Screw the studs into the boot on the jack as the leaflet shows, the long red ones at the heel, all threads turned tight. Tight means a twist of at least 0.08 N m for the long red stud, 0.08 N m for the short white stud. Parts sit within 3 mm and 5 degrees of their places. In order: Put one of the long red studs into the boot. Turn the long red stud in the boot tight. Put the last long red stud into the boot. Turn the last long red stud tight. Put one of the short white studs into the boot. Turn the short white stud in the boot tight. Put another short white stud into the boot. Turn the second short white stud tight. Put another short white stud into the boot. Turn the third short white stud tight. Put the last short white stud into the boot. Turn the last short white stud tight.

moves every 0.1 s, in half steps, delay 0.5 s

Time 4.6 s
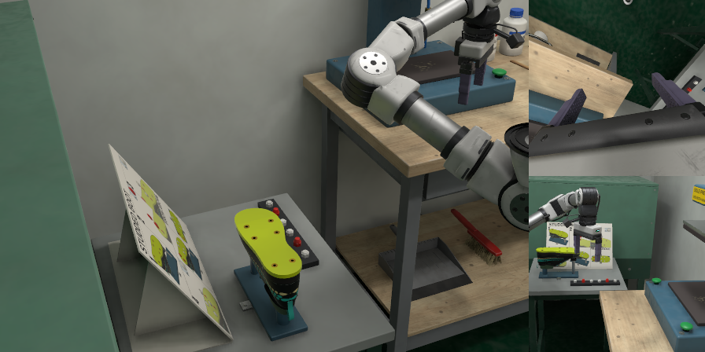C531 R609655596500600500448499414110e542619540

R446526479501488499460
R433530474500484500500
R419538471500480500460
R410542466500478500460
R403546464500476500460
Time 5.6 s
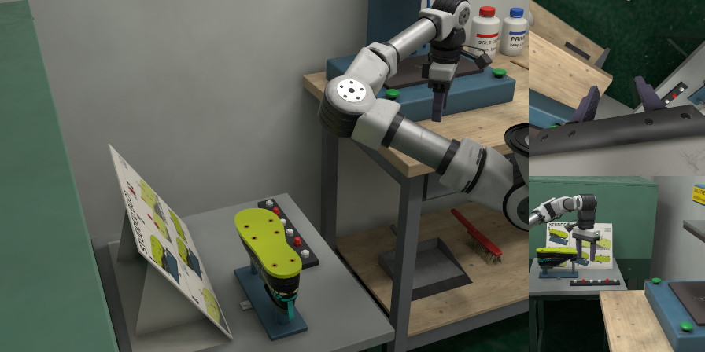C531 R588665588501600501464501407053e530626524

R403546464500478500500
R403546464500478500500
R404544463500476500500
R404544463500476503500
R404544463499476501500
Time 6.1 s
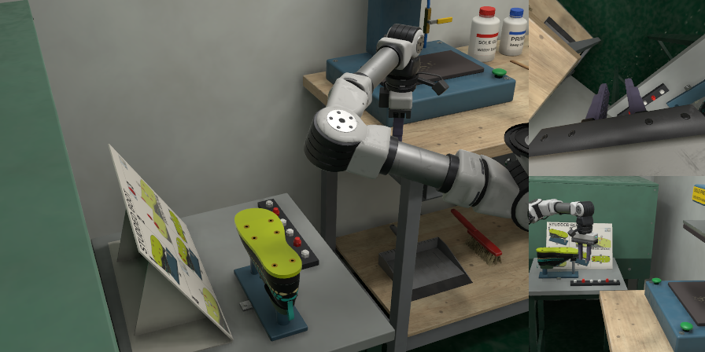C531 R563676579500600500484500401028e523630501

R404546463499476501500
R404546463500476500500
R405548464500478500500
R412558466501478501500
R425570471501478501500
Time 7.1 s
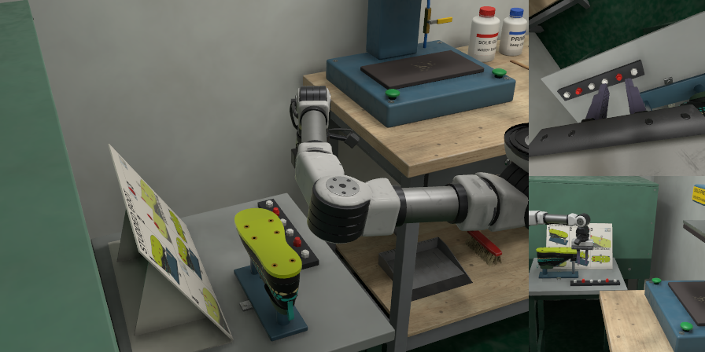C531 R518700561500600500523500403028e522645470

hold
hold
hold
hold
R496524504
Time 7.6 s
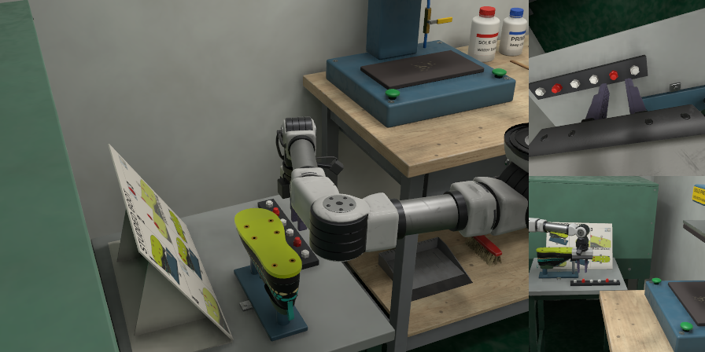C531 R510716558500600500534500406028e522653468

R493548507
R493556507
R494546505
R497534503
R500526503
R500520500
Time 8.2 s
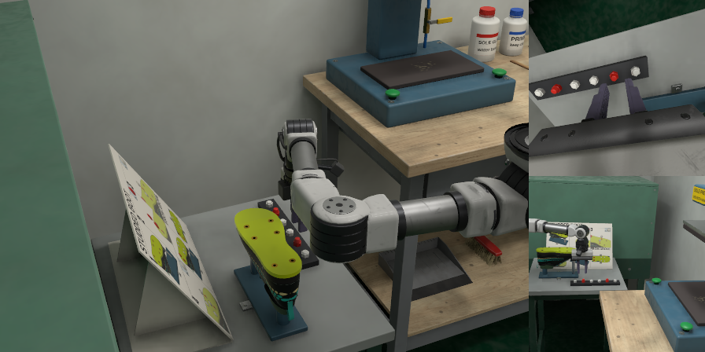C531 R510718558499600500535500406028e522654468

R500514500
hold
hold
R500500500500498500472
hold
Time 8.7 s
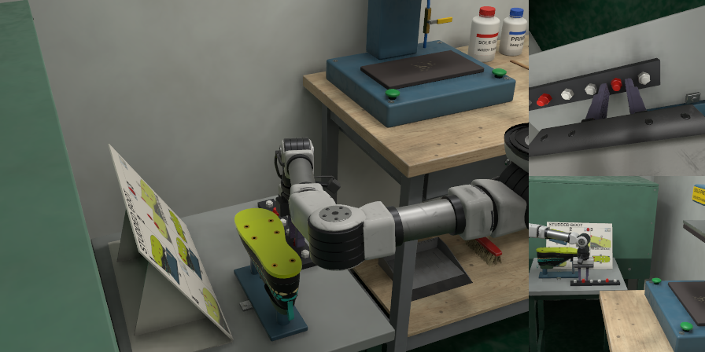C531 R509728559500600500534500406028e522659470

hold
hold
hold
hold
hold
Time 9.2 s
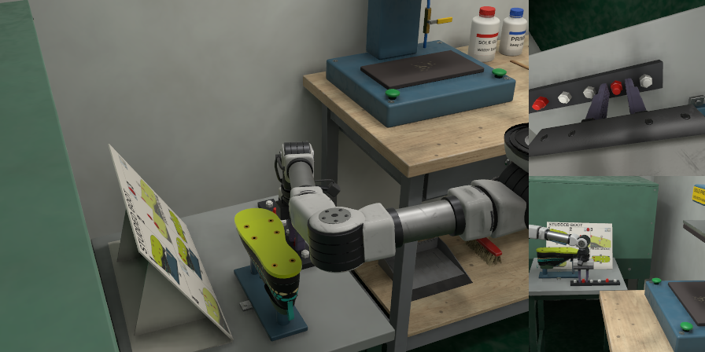C531 R509731559500600500535500406028e522660470

hold
R500484500500482500500
R500466500500462500500
R500444500500438500500
R500432500500422500500e499474499
R500416500501404499500
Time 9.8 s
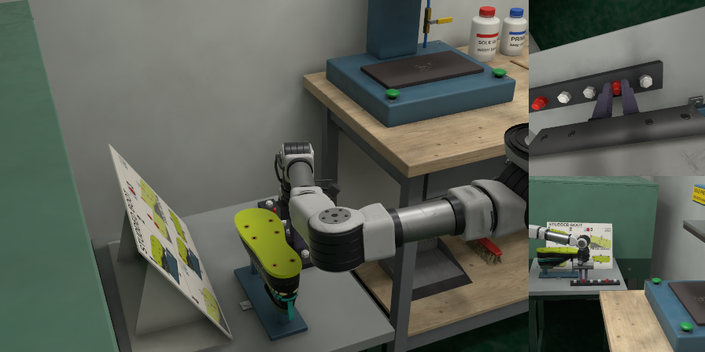C531 R509731559500600500535500406015e522660470

R501406499500392497500
R501400499500386497500
R501400501500384500500
R500402497500384500500
R499404490499384499500e509444495
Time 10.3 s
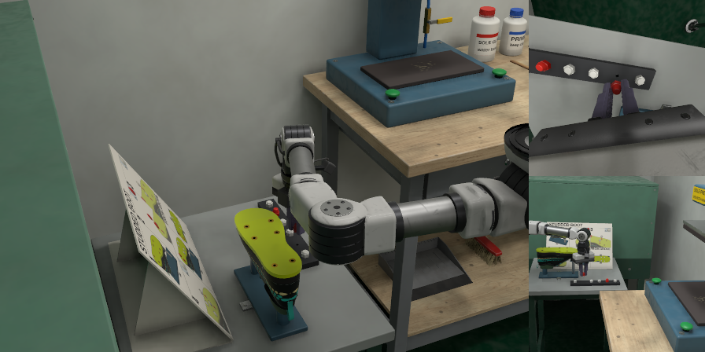C531 R509719559499600500574501433015e522656469

R494414470500384497500
R490428447500384500500
R484454423500384500500
R480476410500386500500
R478494404500386497500
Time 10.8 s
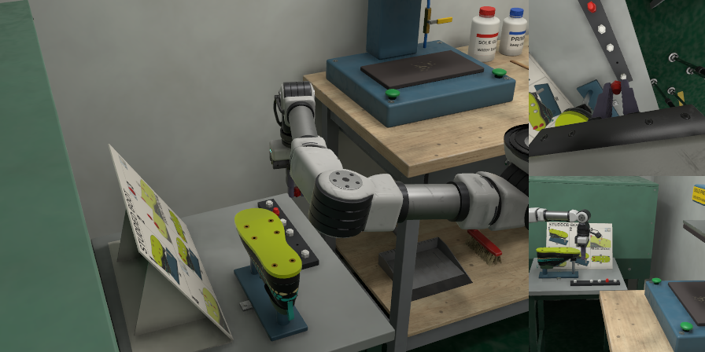C531 R509694559500600500597500526015e523642469

R479502403499384499500
R479504403500384500500
R479504403500384500500e552482432
R479502403500384500500
R479504403499386499500
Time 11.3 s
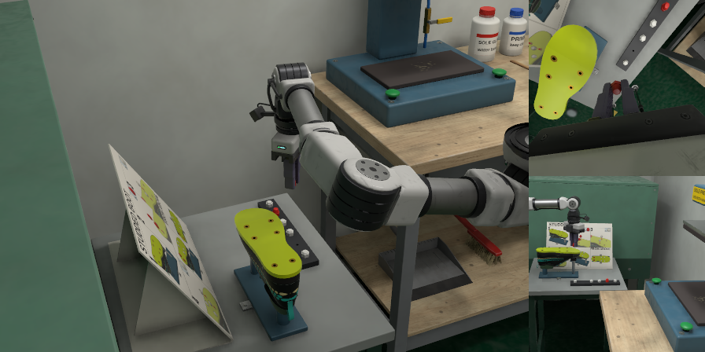C531 R505681542500600500529500596015e529631457

R478502404500386500500e547504444
R478504404501388499500e542516445
R480506413501402499500e540508455
R484504426499422499500e537492469
R490506447497452500500
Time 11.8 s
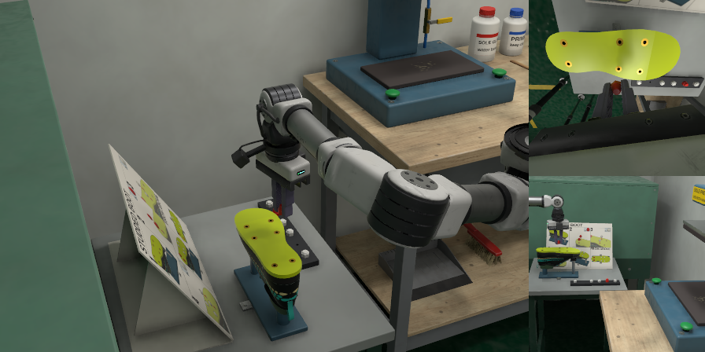C531 R500681517500600500433500575015e542625439

R492510464499476501500
R494508481500490500500
hold
R500500500500500500500
hold
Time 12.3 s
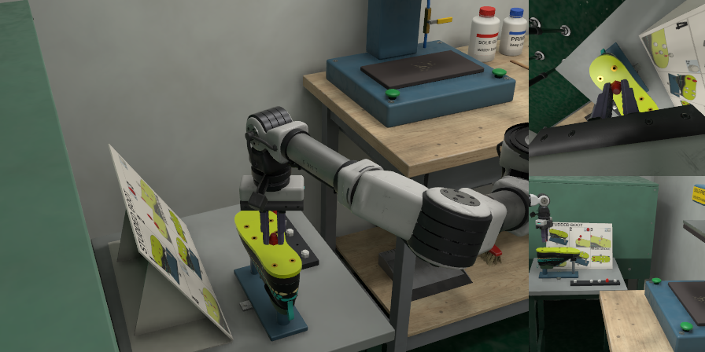C531 R496682497500600501400500505015e554625427

hold
R503512500
R506526503500498500500
R507532505
R507528505500498500500
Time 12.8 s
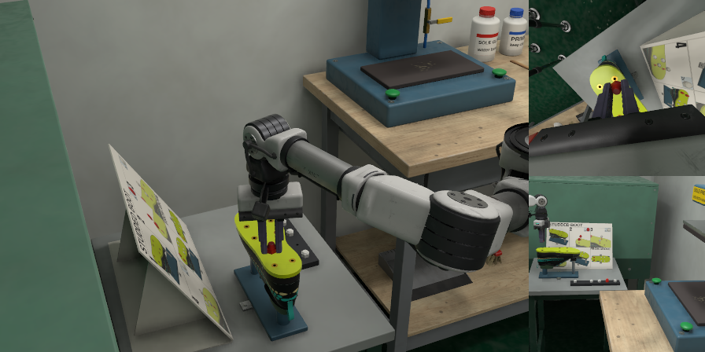C531 R495684492500600500400500494015e556625426

R503520503
R500516500
R500512500
R500510500
hold
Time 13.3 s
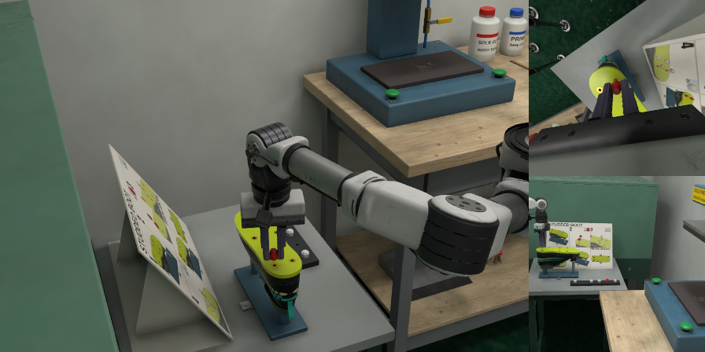C531 R496688493500600500400500493015e556627425

hold
hold
R500500497500548500500
R500500497499598501500
R500500497499626501500
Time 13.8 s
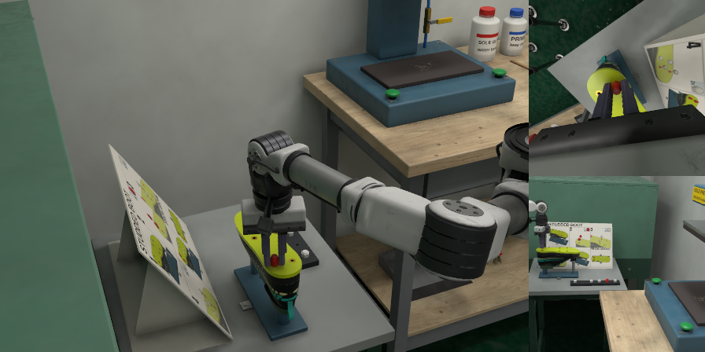C531 R496692493500600500400500493015e555628425

R500500497499630501500
R500500497499630501500
R497500497499630501500
R497500497499628501500e493536495
R497500497499628501500
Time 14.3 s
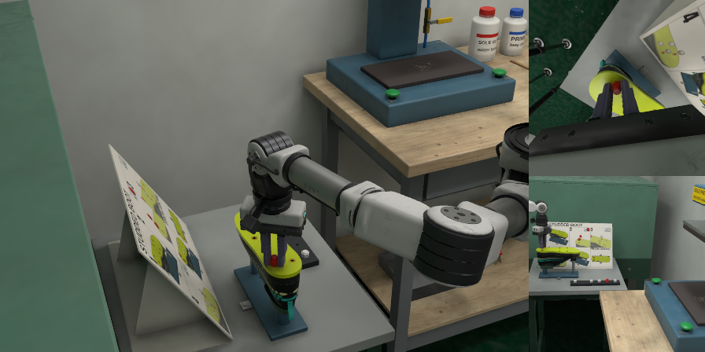C531 R496692494500600500403500524015e555630424

R499500499499628501500
R499500499500628503500
R499500499500628503500
R499500499499628501500
R499500499499630501500
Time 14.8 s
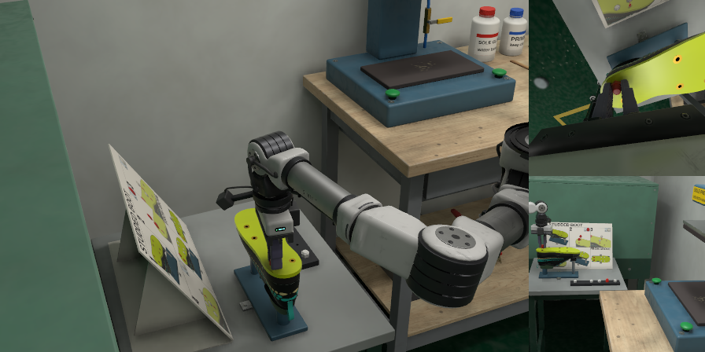C531 R496692493501600500491500600015e553638423

R499500499499630501500
R500500500499628501500
R500500500500628500500
R500500500500628500500e501488501
R500500500499628501500
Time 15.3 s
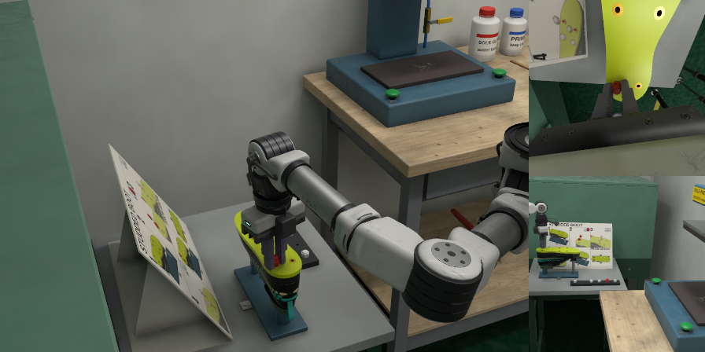C531 R496692493500600500586500552015e552644423

R500500500499628501500
R500500500500628500500
R503500500500628500500
R503500500499624501500e503496497
R501500499500604500500e506478497
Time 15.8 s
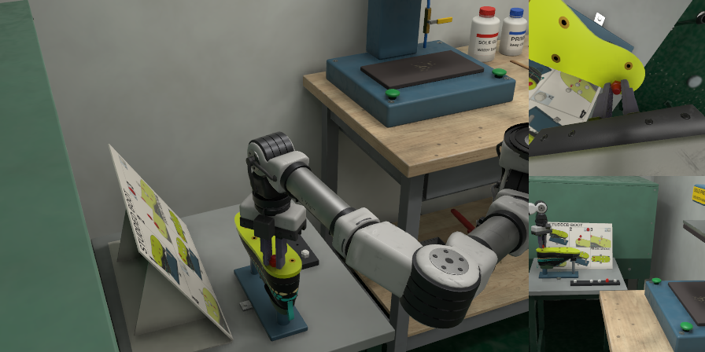C531 R496692493500600500583500445015e552646423

R501500499500578500511
R501500499500550500500
R501500499500530500500
R501500499500514500500
hold
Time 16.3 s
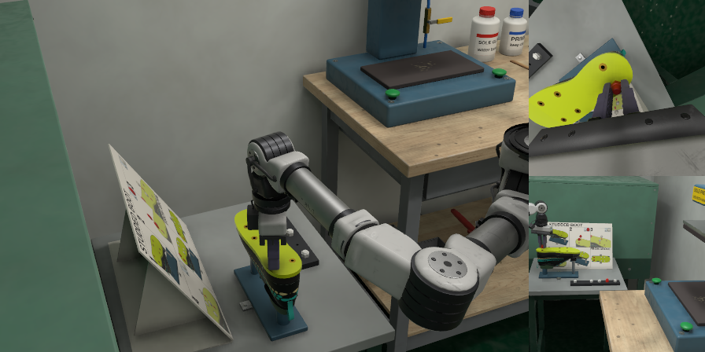C531 R496692494500600500489500401015e552647423

hold
R500500500500500500500
hold
hold
hold
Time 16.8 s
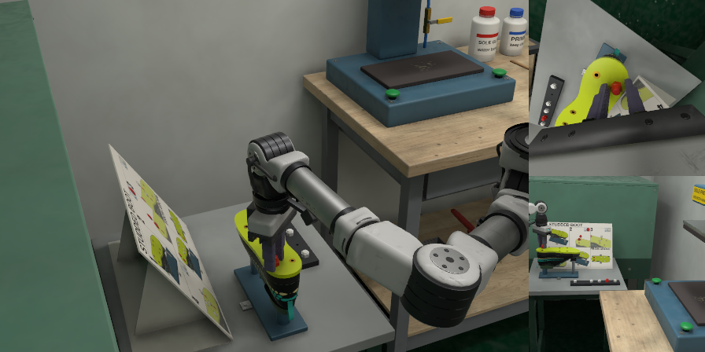C531 R496692493500600500457500410026e552646423

R500500500500450500500
R500500500500400500500
R500500500500374500500
R500500500500372500500
R500500500501372499500
R501500501501372499500
R500500500500372500500
R500500500500372500500
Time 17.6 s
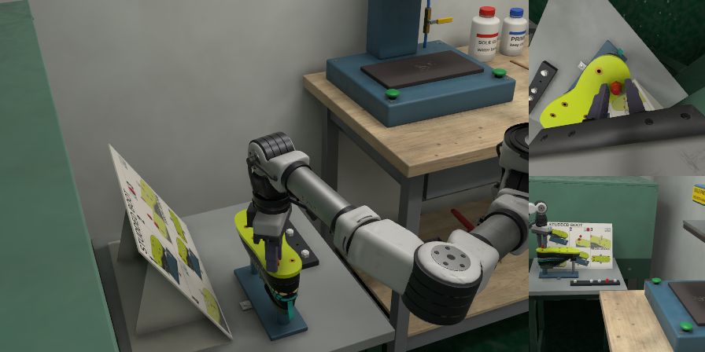C531 R496692493500600500488500401026e552644423

R500500500501372501500
R500500500503372500500
R500498500501372499500
R500498500501372499500
R499500501500372500500
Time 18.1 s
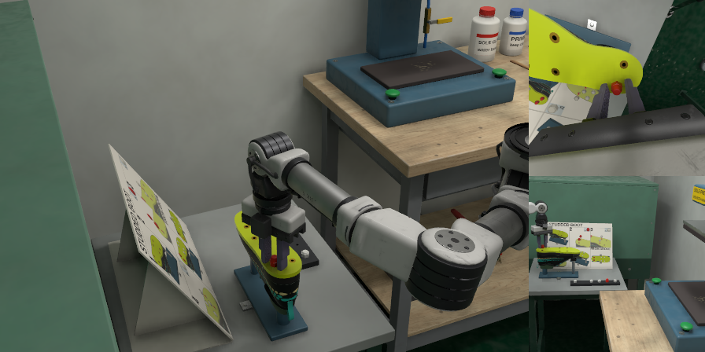C531 R496692493500600500577500437026e553638423

R500500500500372500500
R500500500500372500500e504476507
R500498500500372500500e501494501
R500500500500372500500
R500500500500372500500e500506497
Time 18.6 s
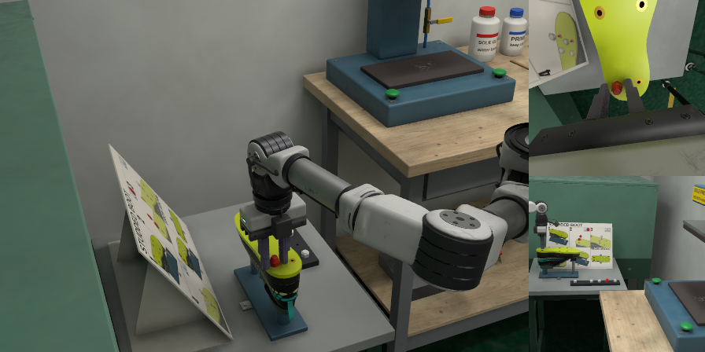C531 R496692493500600500585500552026e555631424

R500500500500372500500e500506497
R500500500503372500500
R500498500500372500500e501498499
R500500500500376500500
R499502501500396500500e501494501
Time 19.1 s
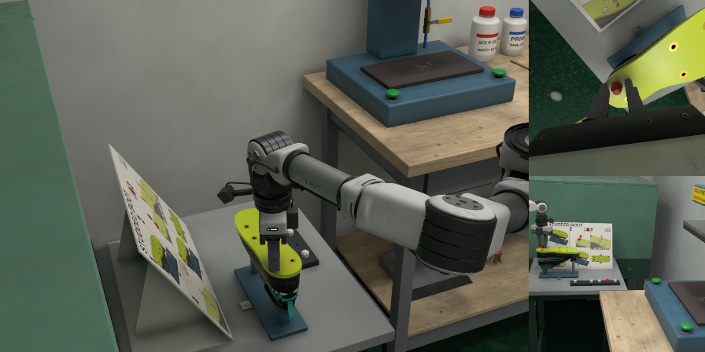C531 R496692493500600500501500600026e556626426

R500500500500422500474
R501498501500450500500
R500500500500470500500
R500500500500486500500
hold
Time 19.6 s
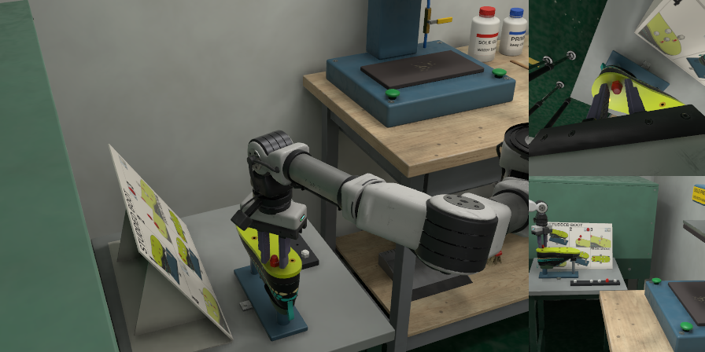C531 R496692493500600500406500535026e556626425

hold
hold
hold
R500500500500550500500
R500500500500600500500
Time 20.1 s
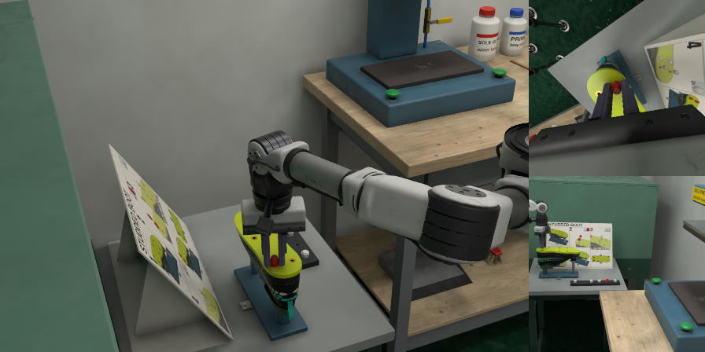C531 R496692493500600500400500493015e556623426

R500500500500626500500
R499500499500626500500
R499500499500628500500
R499500499499628501500
R499500499499628501500
R499500499499628501500
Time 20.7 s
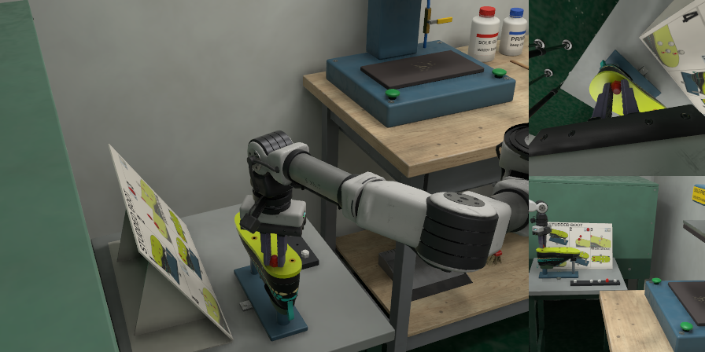C531 R496692493500600500407500535015e556626426

R499500499499628501500e493534495
R499500499500628500500
R499500499499628501500
R499500499499628501500
R497500500500628500500
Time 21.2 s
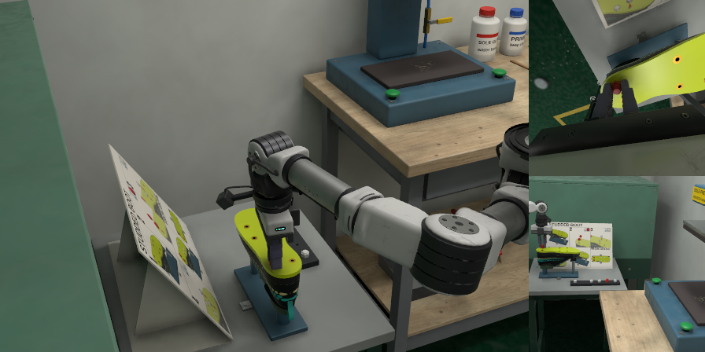C531 R496692493500600500491500600015e554633424

R500500500500628500500
R500500500499628501500
R500500500499628501500
R500500500500628500500
R500500500500628500500
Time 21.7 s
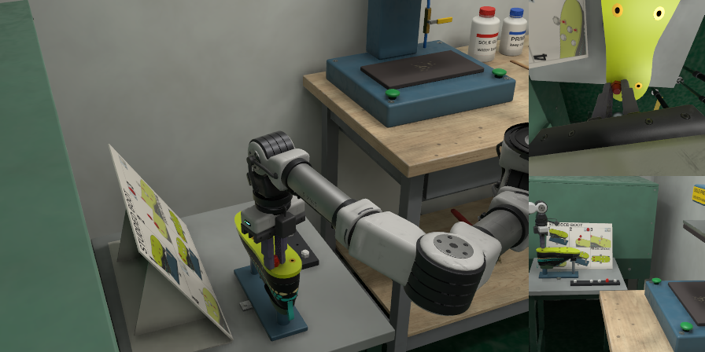C531 R496692493500600500580500561015e553641423

R500500500500628500500
R500500500500630500500e503486500
R501500499500630500500
R501500499499624501500
R501500499499602501500
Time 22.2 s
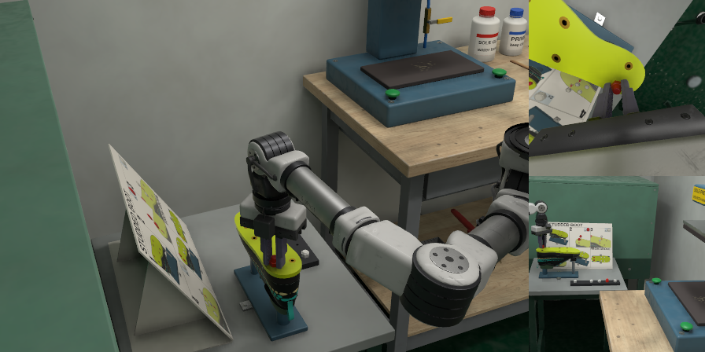C531 R496692493500600500584500445015e552646423

R501500499500578500511
R501500499500550500500
R501500499500530500500
R501500499500514500500
hold
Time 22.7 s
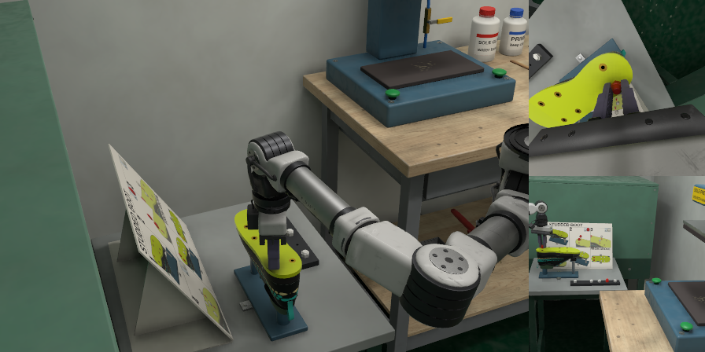C531 R496692493500600500498500400015e552646423

hold
hold
hold
hold
R500500500500450500500
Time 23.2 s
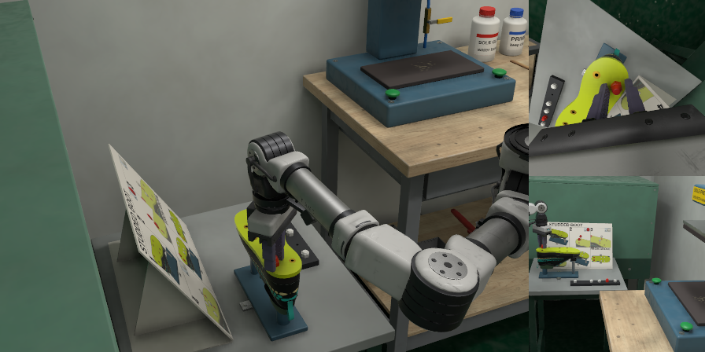C531 R496692493500600500457500410026e552648423

R500500500500400500500
R500500500500374500500
R500500500500374500500
R500500500501372499500
R500500500501372499500
R500500500500372500500
R500500500500372500500
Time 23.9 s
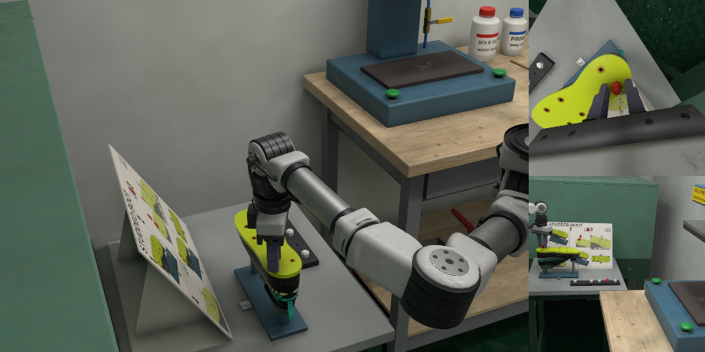C531 R496692493500600500499500400026e552646423

R500500500501372501500
R500500500501372501500
R500500500500372500500
R500500500501372499500
R499498501501372499500
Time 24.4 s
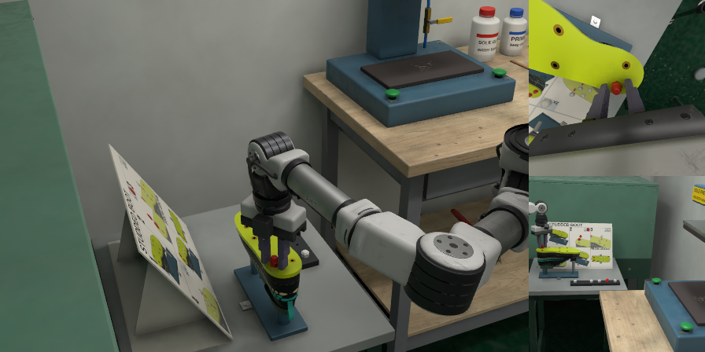C531 R496692493500600499589500455026e553641423

R500500500501372499500e506474503
R500500500500372500500
R500500500500372500500
R500500500500372500500
R500498500500372500500e503488503
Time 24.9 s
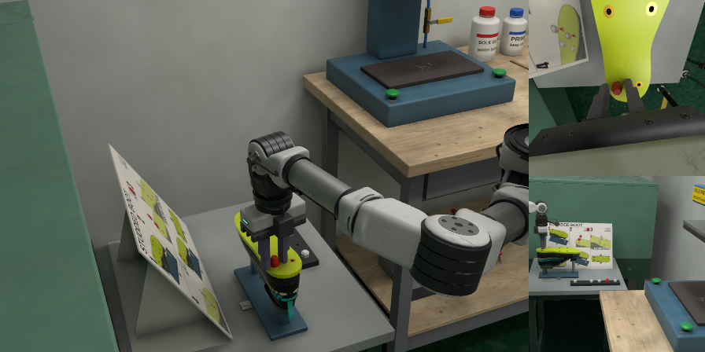C531 R496692493500600500579500561026e554634424

R500500500500372500500e500506497
R500500500501372501500
R500500500500372500500e500504497
R500500500500376500500e499504499
R499502501501396499500
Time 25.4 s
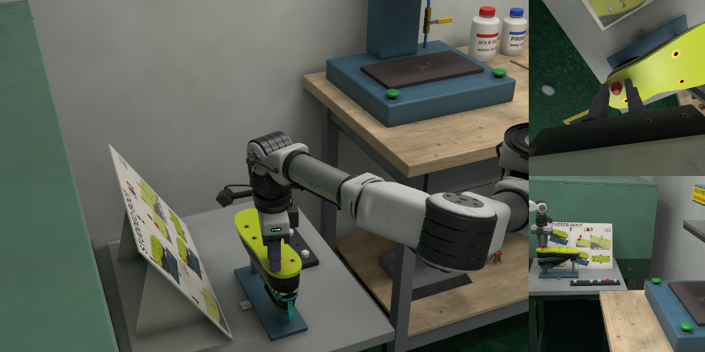C531 R496692493501600500479500598026e556626426

R500500500500422500474
R500498500500450500500
R501500501500470500500
R500500500500486500500
hold
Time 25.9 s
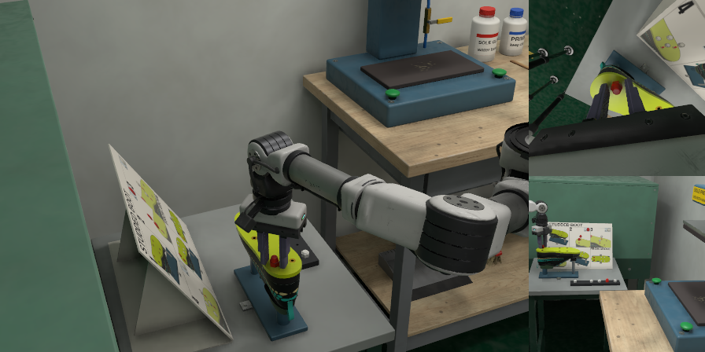C531 R496692493500600500403500526026e556626425

hold
R500500500500500500500
hold
hold
R500500500500550500500
